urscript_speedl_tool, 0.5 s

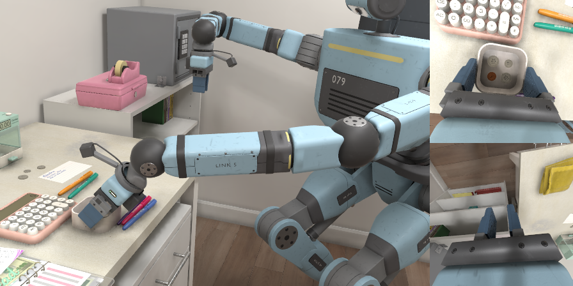R -26 313 1373, -1 100 -1, -22 -1 -97, 24. L -212 458 821, -62 77 18, 28 0 96, 85. Camera 494, 2 34 94, 100 -6 0

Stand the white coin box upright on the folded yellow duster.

speedl(in_tool([0.000, 0.000, 0.000, 0.00, 0.00, 0.00]), a=5) # right
rq_move(189) # right
speedl(in_tool([0.049, 0.005, -0.060, -0.01, 0.00, 0.01]), a=5) # left
rq_move(32) # left
